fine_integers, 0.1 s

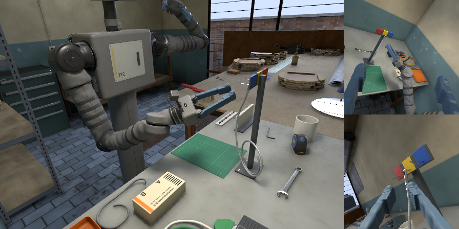R 600 -4 279, 69 62 38, 73 -62 -29, 23. L 197 248 527, 73 -60 -33, -47 -79 40, 124. Camera 871 -576 495, -61 67 -42, 76 65 -5
59972,-427,27935,-13648,-2862,-17998,2262,19689,24848,52651,21376,-2658,12985,12400

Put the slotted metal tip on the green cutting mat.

60361,-387,27580,-13518,-2629,-18124,2262,19693,24841,52661,21368,-2664,12988,12400
